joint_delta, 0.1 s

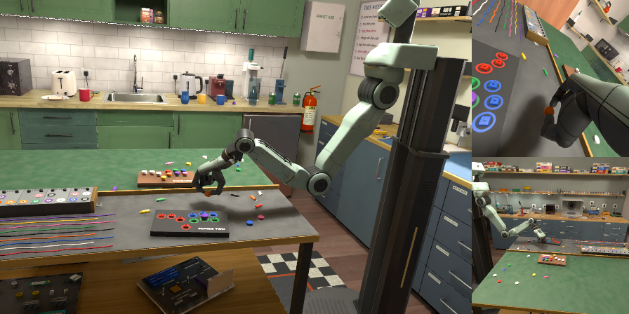R joints -15 25 100 -21 -93 29, 693 109 48, 0 -1 -100, 93 -35 0, 9, tips 22 36 129, 24 74 130, 8 54 76, -14 51 68. Torso joints 607. Base. Camera 613 1391 630, -1 -95 -31, -100 -1 7

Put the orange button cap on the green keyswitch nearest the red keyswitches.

R445535440467502560491t500504498i501496498m500500500r500500500 B500500500
